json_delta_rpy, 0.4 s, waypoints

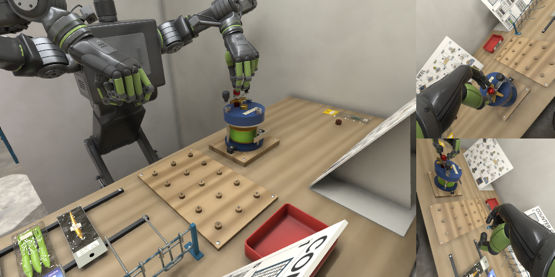R 464 -170 233, -1 0 -100, 77 64 0, 13, tips 18 27 106, 18 67 108, 6 43 74, -10 40 66, -22 39 60. L 458 161 195, 0 1 -100, -94 35 1, 19, tips 15 -30 124, 24 -64 125, 6 -64 125, -10 -40 64, -22 -41 56. Base. Camera 920 -343 408, -67 55 -49, 66 75 -7

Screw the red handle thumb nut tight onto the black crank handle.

{"right": {"position": {"x": 0.2, "y": -0.7, "z": -0.2}, "rotation": {"roll": 0.1, "pitch": 0.0, "yaw": 0.0}, "thumb": {"thumb_x": -0.1, "thumb_y": -0.8, "thumb_z": 0.1}, "index": {"index_x": -0.3, "index_y": 0.6, "index_z": 0.0}, "middle": {"middle_x": 0.0, "middle_y": 0.3, "middle_z": -0.4}, "ring": {"ring_x": 0.0, "ring_y": -0.1, "ring_z": -0.4}, "little": {"little_x": 0.4, "little_y": 0.1, "little_z": -0.7}}, "left": {"position": {"x": -1.2, "y": -2.7, "z": -3.6}, "rotation": {"roll": -0.2, "pitch": -0.4, "yaw": 46.9}, "thumb": {"thumb_x": 0.0, "thumb_y": -0.7, "thumb_z": 0.0}, "index": {"index_x": 0.1, "index_y": -0.1, "index_z": 0.0}, "middle": {"middle_x": 0.0, "middle_y": -0.1, "middle_z": 0.0}, "ring": {"ring_x": -0.1, "ring_y": -0.2, "ring_z": 1.5}, "little": {"little_x": 0.9, "little_y": 1.1, "little_z": 3.3}}}
